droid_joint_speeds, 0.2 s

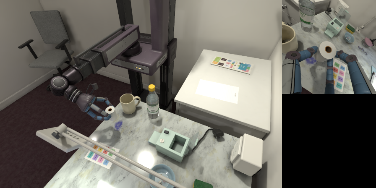R joints -1 58 47 55 -100 -7, 549 203 143, -19 80 -57, 97 23 -1, 32, tips 0 -41 146, 12 12 148, -11 10 148. Torso joints 553. Camera 813 602 681, -58 -43 -69, -51 85 -10

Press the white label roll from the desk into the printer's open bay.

[0.00, 0.000, 0.000, 0.02, 0.00, 0.00, 0.88, 0.000, 0.000, 0.000, 0.000, 0.000, 0.000, 0.000, 0.000, 0.000, -0.006]
